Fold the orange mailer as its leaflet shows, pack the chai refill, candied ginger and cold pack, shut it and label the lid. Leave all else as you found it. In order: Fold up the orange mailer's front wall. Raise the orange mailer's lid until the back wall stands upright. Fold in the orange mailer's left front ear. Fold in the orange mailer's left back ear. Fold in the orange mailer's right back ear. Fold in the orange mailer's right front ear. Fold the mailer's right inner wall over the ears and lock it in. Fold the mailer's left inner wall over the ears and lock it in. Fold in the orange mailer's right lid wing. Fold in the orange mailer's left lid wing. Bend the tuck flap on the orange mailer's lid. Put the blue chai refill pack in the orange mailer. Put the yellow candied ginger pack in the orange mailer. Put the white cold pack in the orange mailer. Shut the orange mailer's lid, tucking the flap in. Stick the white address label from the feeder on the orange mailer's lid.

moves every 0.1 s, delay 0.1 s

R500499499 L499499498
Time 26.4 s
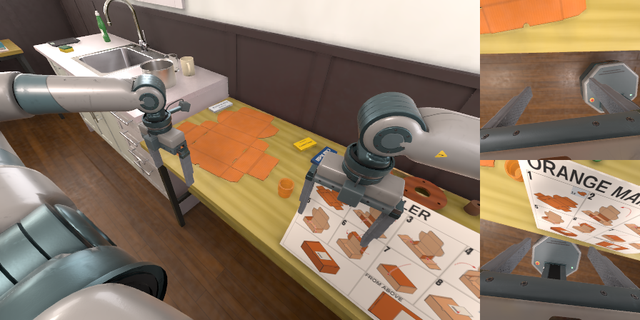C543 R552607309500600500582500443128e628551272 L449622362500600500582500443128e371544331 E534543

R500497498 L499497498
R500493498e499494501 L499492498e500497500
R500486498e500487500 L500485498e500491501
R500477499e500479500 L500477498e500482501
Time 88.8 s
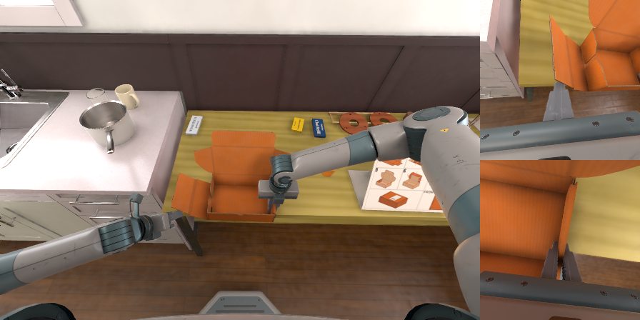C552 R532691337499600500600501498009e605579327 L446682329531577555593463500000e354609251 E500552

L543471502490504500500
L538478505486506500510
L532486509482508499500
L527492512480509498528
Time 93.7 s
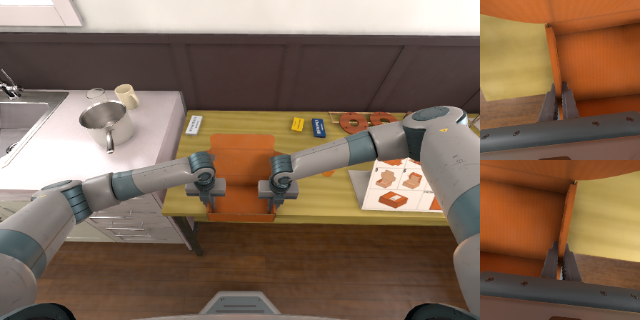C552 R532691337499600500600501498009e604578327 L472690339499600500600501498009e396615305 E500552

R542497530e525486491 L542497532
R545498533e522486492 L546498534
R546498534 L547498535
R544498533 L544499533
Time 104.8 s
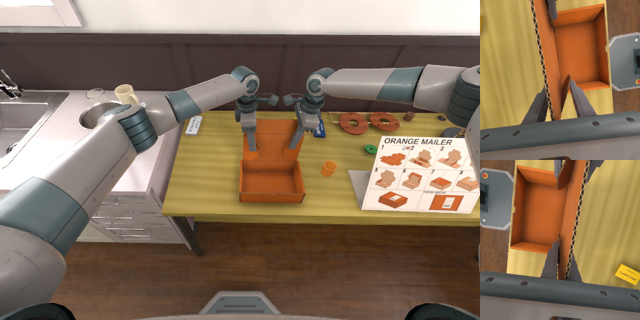C552 R551652385485599496501504600009e612555327 L514652386514599496497497400043e438583335 E500552

L499500501500500500460
L499500500500500500460
L499499500500500500471
L499499500
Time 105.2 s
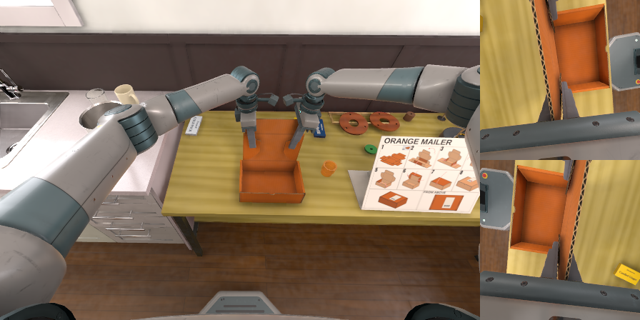C552 R551652385485599496501504600009e612555327 L514652386514599496497497400009e438583335 E500552

L499502500
L499507499
L499510498
hold
hold
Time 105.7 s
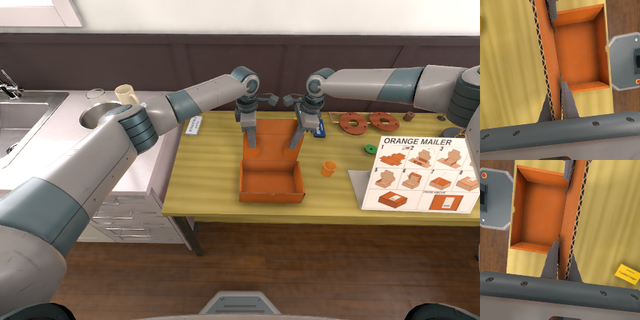C552 R551652385485599497501503600009e612555327 L514652386514599496497497400009e438583335 E500552

hold
hold
R500505493498501499540
R501501489498501499540
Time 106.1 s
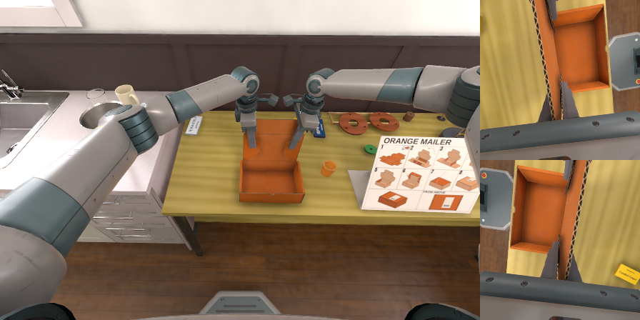C552 R551652385485599497501503600009e612555327 L514652386514599496497497400008e438583336 E500552

R501498483498501499540
R500496481499500499540
R499496481500500500539 L499510497499499500500
R498492484500500499500
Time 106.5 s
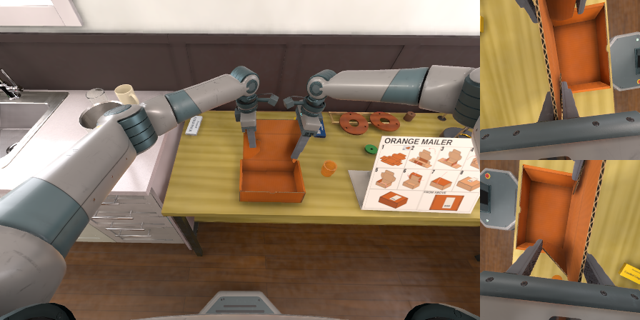C552 R551652380486599495502505600087e614554325 L514652386514599497497497400008e437583335 E500552

R494477496500500496500
R490459507500500491481e478472513 Le504505499
R487449517500500489500e467467518
R487450519499500489471e463466518
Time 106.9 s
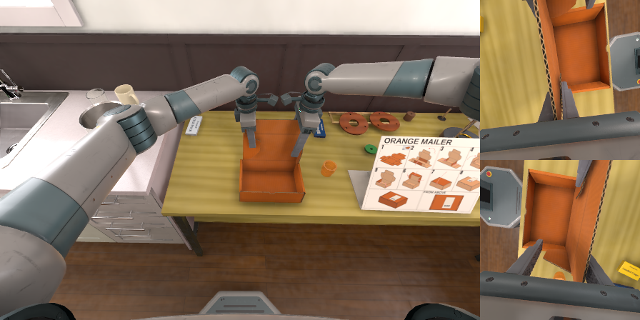C552 R549644379491600496502504600068e614550326 L513652386514599497497497400008e437583335 E500552

R489461519499500492500e469479514
R492473516500500496460e477486510 L499509497500499500540
R496486511500500498460e486496506 L499505494500499500540
R498493505500500500481 L500498490500499500540
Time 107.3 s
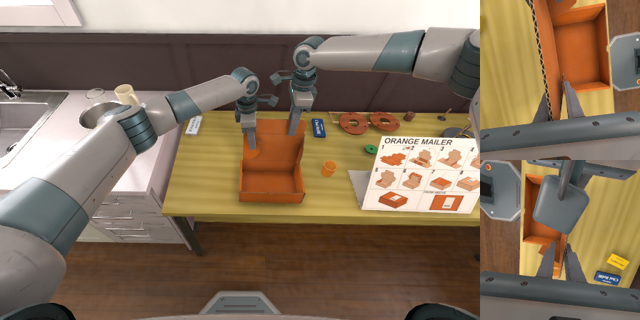C552 R546632385500600495502505600006e605541330 L514652385514599497497497400035e438583335 E500552

R499497501 L500496484499500500540
R499499499 L500495480
R499500497 L499494480
R499502496 L495494483
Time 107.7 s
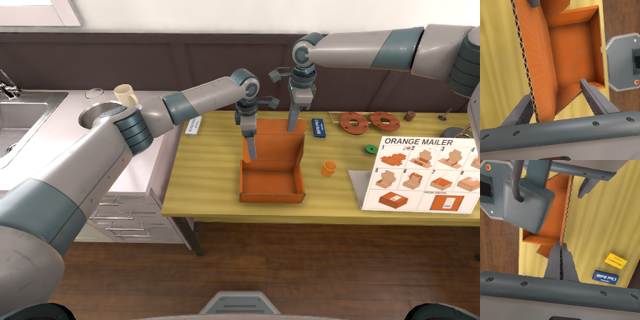C552 R546631385500600495502505600002e604540329 L514652380514599496497497400088e435584333 E500552

R499502496 L477496490e476499498
R499502497500500500500 L457498497e461499495
L440499501500500500503e450498493
L436501500500500499500
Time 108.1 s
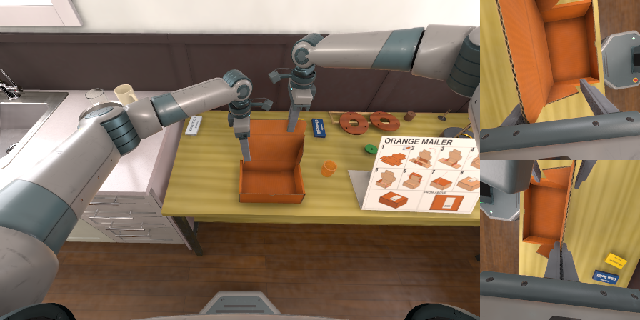C552 R546631385500600495502505600002e604540330 L506650378514599497497497400088e427584333 E500552

L453512485501500497500
L475524468501500494492
L495535455502499492500
L506540453502499490489
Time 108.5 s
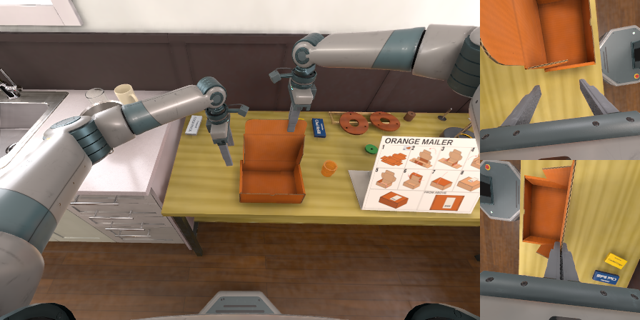C552 R546631385500600495502505600002e605540330 L492655373518598498497499400083e410586328 E500552

L517544459502499490500
R500502499501500500500 L524546469501500490500
R501504506511500499500 L522544481500500492500
R501505513521500499500 L515539490
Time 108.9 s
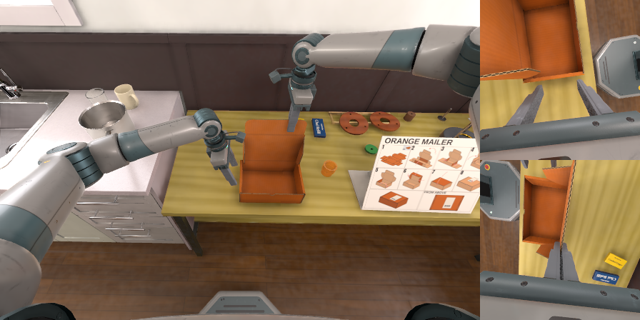C552 R546631385500600496502504600002e605540330 L497669361528596500498501400076e403598320 E500552

R502508518530500499500 L507526496
R502511518534500498500e518499491
R501513518535500498500e516504492
R501516517535499499500
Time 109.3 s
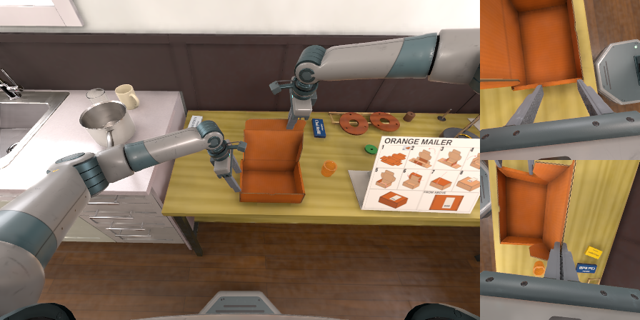C552 R546632391501596528503472596002e611539328 L500676360532595500498500400076e405605318 E500552

R501518516534499499500
R501520515533499499500
R501523515532499499500
R501525515532500499500
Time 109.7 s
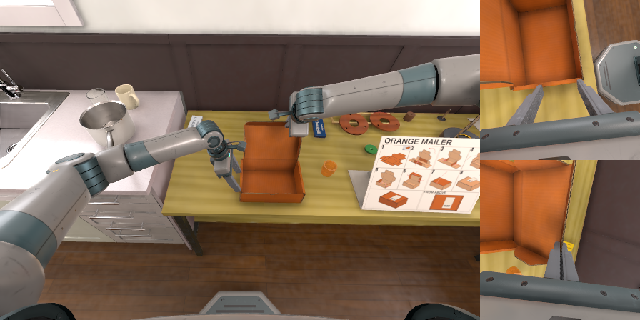C552 R547635397502577564502436577002e616545325 L500676360532595499498500400076e405605318 E500552

R501527515532500499500e495562498
R501528514531500499500
R501527512527500499500
R501523508521500499500
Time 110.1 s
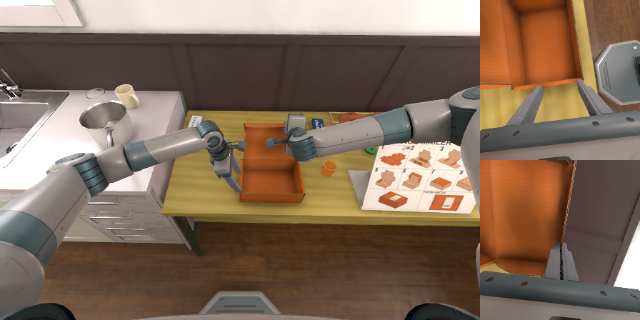C552 R547640402503550586501414550002e616564324 L500676360532595499498500400076e405605318 E500552

R501515501509500499500
R501505494496500500500
R501494486482500500500
R501486479472500500500e510448505
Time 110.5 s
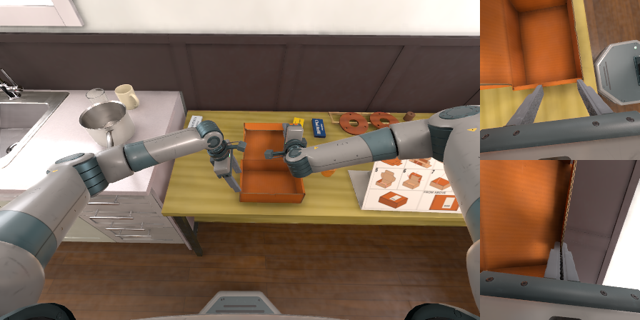C552 R547644404503536593501407536002e613575323 L500676360532595499498500400076e405605318 E500552

R500481473467500501500e512436504
R500479470465499501511
R500482471468499501500
R500484473472499501540
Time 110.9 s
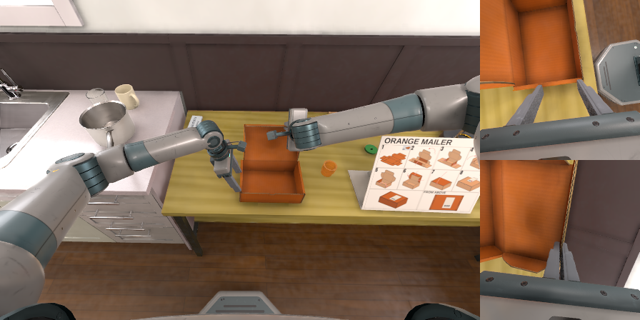C552 R547638397503566575501425566013e617556324 L500676360532595499498500400076e405604318 E500552

R498481479480500501533
R498479481487500501508
R498470476491500500500
R499461472493500500500e507466492
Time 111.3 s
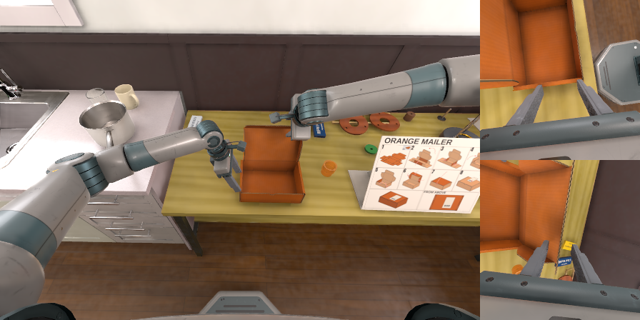C552 R546631390501581559502441581050e618543324 L500676360532595499498500400076e405604318 E500552

R500465476
R500479485
hold
hold
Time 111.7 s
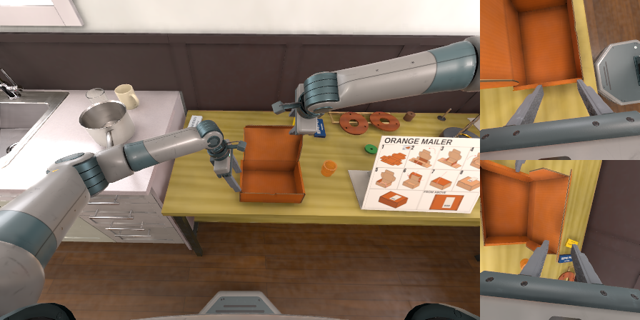C552 R546622383501583555502445583050e620534321 L500676360532595499498500400076e405604318 E500552

R500499500
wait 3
R501500500
hold
hold
R524506503498511505500 L493488497500497501500
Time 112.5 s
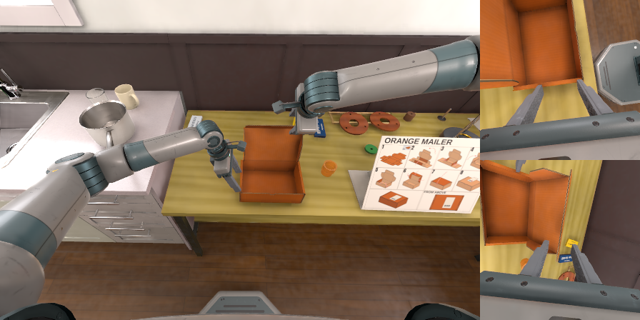C552 R546621383502584555502445583050e620534321 L500676360532595499498500400076e405604318 E500552

R546511506496523510500 L484471496500493501500e482485501
R564517511495533515500 L469465496500482502500
R567519513495537517500 L456469497500471502500
R562522516495539517500e523519483 L446480495499463502500
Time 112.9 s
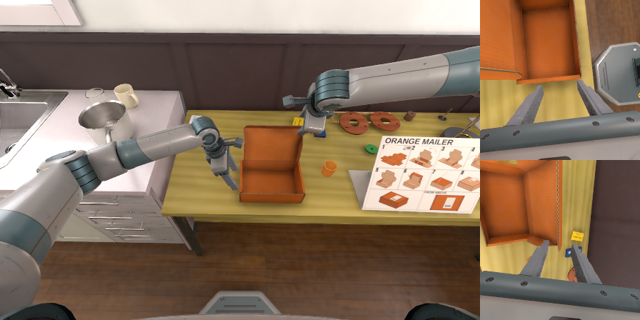C552 R557624384504586551522449583050e627537316 L496670358531595501505500400076e400601316 E500552

R554524520495539517500 L441485497499459501500
R544526524494539517500 L439488497499458501500
R537529526494539517500 L439489498499457501500
R528532528494539517500 L440489497499457501500
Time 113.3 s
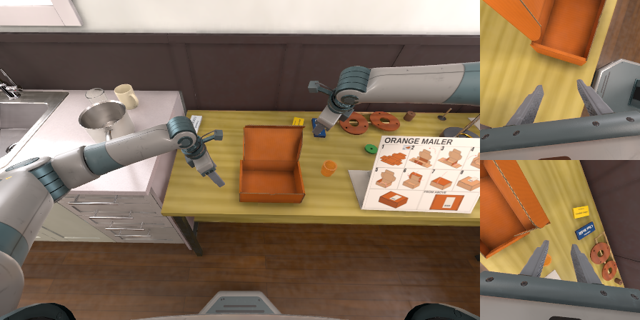C552 R576632391508590543565463567050e633543311 L478664358526596513546500411076e385600309 E500552

R519535528495539517500 L440489496499458501500
R509541529495539517500e474530521 L440488496499458501500
R500546529495539517534 L439488495499458501508
R490553529495537516500 L439488495498457502500
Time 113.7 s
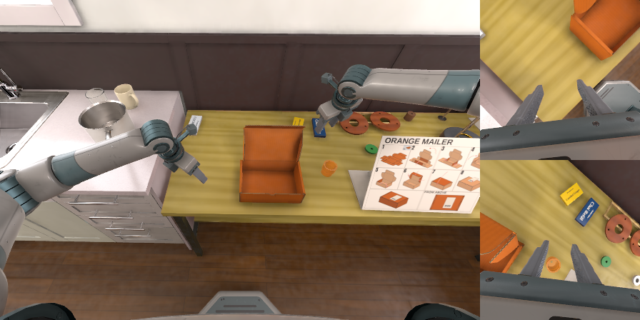C552 R583642399507594534590479538050e629552314 L461661357518596522578499438076e373599299 E500552

R485556526496534515500 L442489495498460502500
R486543518497524510500 L458492496499471501500
R492524509499514506500
hold
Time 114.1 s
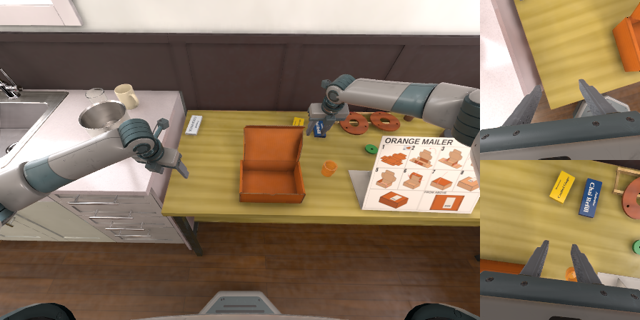C552 R581661409502597526600499495050e618565322 L440657356504597526599500484084e366597292 E500552

hold
hold
hold
hold
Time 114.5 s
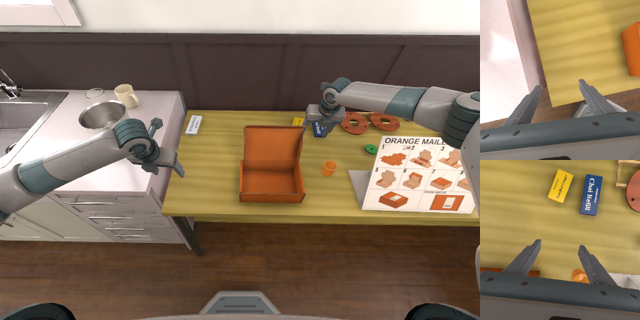C552 R580663410501597526600502491084e616566322 L438656356503596526599500489084e365597291 E500552

L500499499
hold
hold
L500499499500499500500
Le501497503
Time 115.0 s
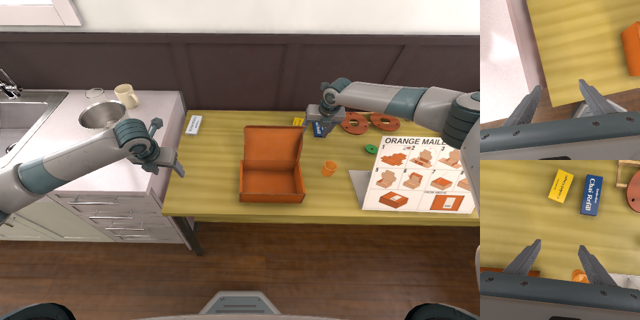C552 R580663410501597526600502491084e617566322 L438656356503597526599500488084e365597291 E500552

hold
hold
hold
hold
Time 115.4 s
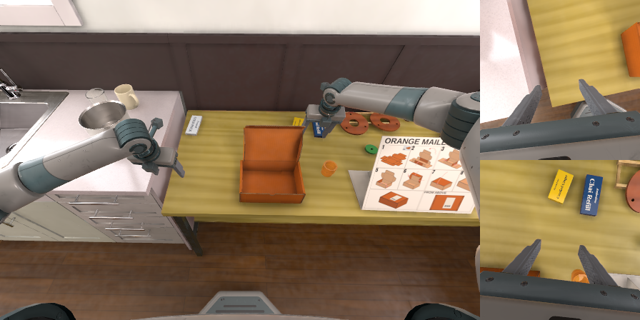C552 R580663410501597526600502491084e617566322 L438657356503597526599500489084e365596292 E500552

hold
hold
R499499498 L499499498
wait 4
B502499500
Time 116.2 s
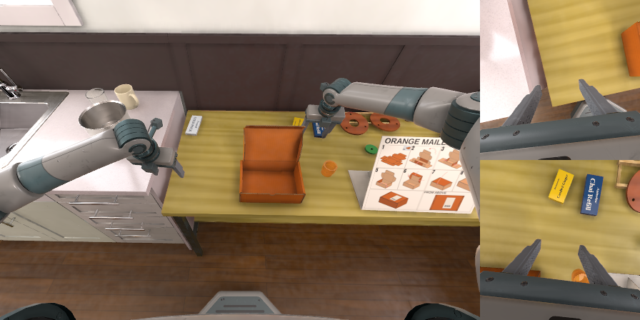C552 R579663410501597526600502491084e617566322 L438657356503597526599500489084e365596292 E500552

B509495500
R501499499 B520490500
B531485499
B539480499
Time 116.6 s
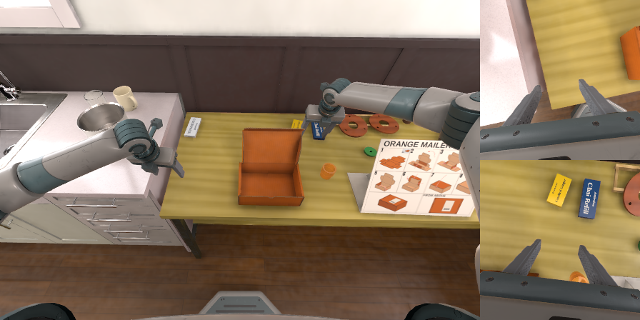C552 R580662411501596526600501491084e617567323 L438657357503596526599500489084e365597292 E500552

B545477498
B548475499
B549475499
B547476499
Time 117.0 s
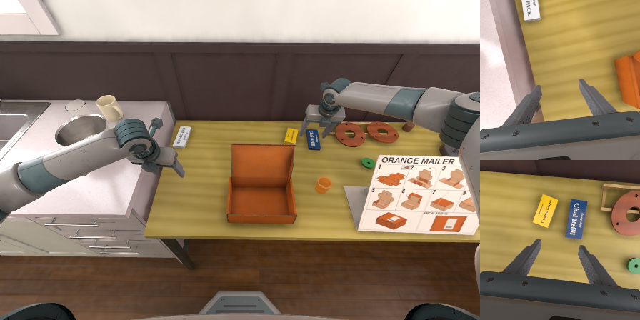C552 R580663410501597526600501491084e616567322 L438657356503597526599500489084e365596291 E500552

B543478498
B537481499
B529486499
B518491500
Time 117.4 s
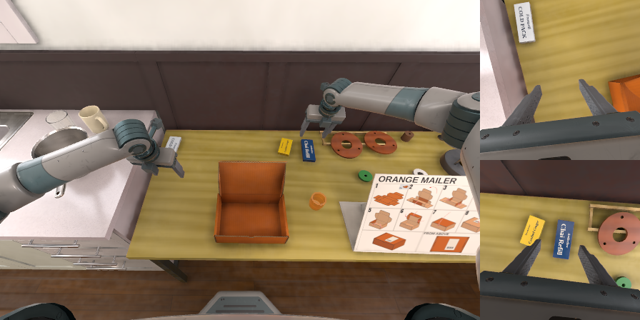C552 R579663409501597526600502491084e616566319 L438657355502597526599500489084e363596289 E500552

B508496499
hold
hold
hold
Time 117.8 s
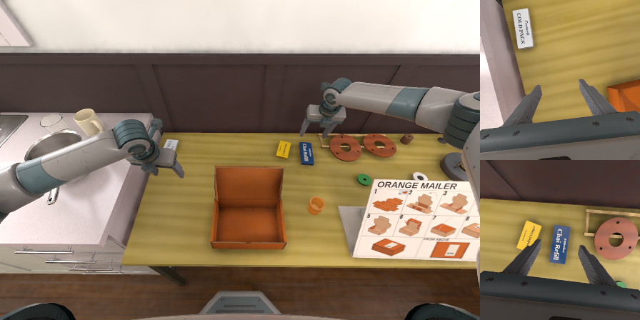C552 R580663409501597526600502491084e617566322 L438656355503597526599500489084e364596291 E500552

hold
hold
hold
hold
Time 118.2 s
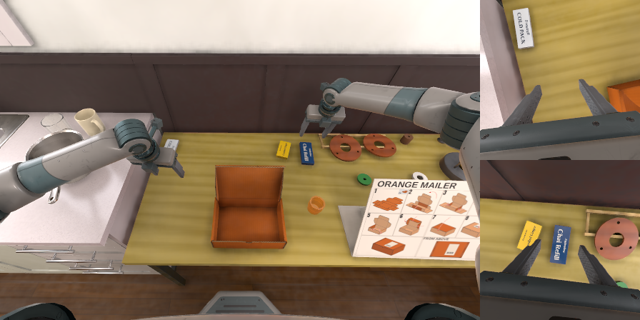C552 R580663410501597526600501491084e616566322 L438657356503597526599500489084e365596291 E500552

hold
L500498498
hold
hold
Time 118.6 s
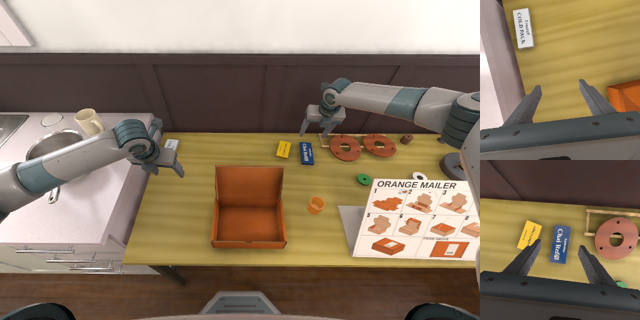C552 R580663410501597526600501491084e617566322 L438657356503597526599500489084e365596292 E500552

R501518497
R502536495500500499500
R502553494
R502558495500500499497
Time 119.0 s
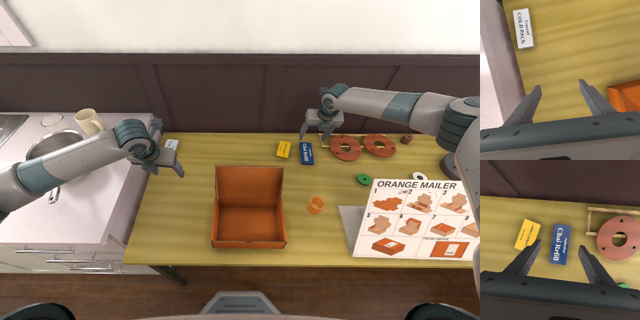C552 R580670409501597525600501491084e616569322 L438657356503597526599500489084e365596292 E500552

R501556496e476535503
R501551497e476532503
R500539498
R500527498
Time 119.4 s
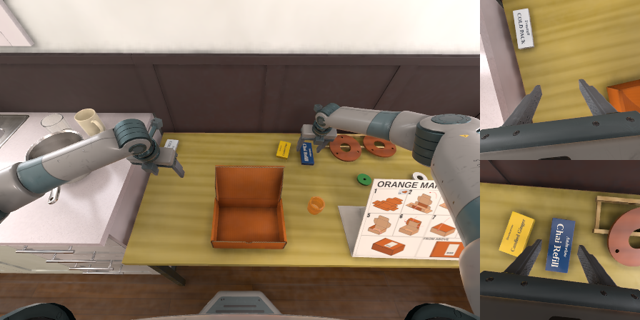C552 R580688409502597525600501491081e610580322 L438657355503597526599500489084e365596291 E500552

R500514499
R501506499500501499472
hold
hold
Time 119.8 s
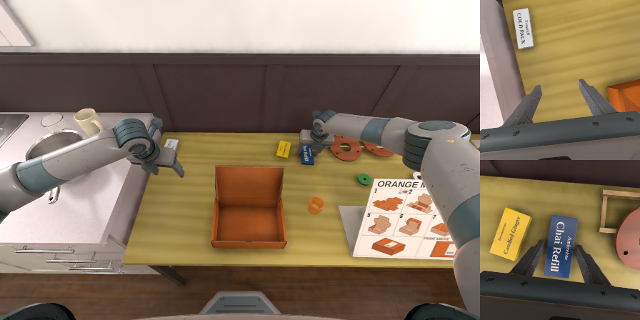C552 R580693409502597525600500491070e606584323 L438656355503597526599500489084e365596292 E500552

R500499499501500500500
hold
R500499498501500500497
hold
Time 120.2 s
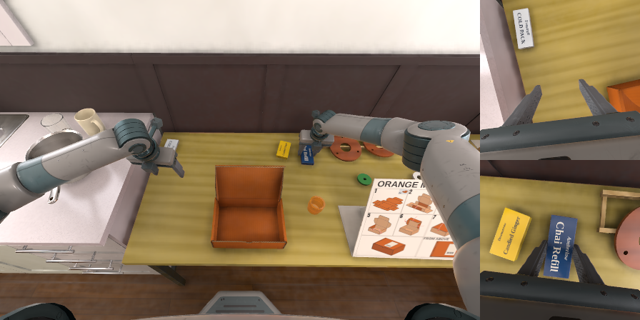C552 R580693409503597526600500490055e606585323 L438656356503597526599500489084e365596292 E500552

hold
R500499499
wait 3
R498481491500499500500
R496464480500497500500
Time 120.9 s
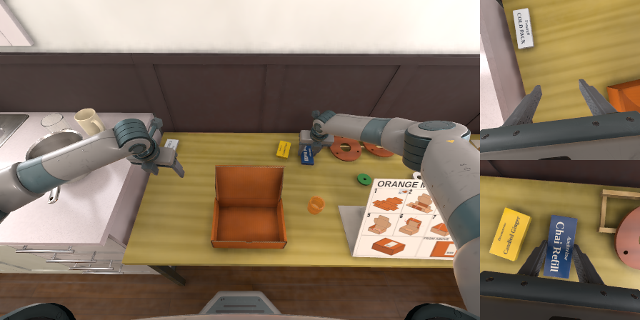C552 R580693409503597526600500490055e606585323 L438656356503597526599500489084e365596292 E500552

R492455464500494500500
R487459449500490500500e544468483
R484467438500487500500e542472480 L500499498
R482472434500485500500e539476478
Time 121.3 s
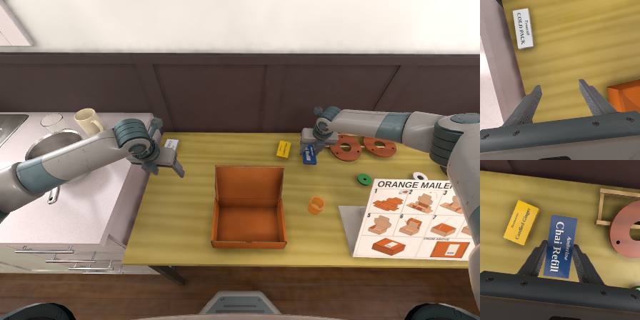C552 R578682400502597526600500496055e618576319 L438656355503597526599500489084e365596291 E500552

R482475432499483501500e536482476
R482478430499480501500e533484476
R483479430499477501500
R484481428499474500500
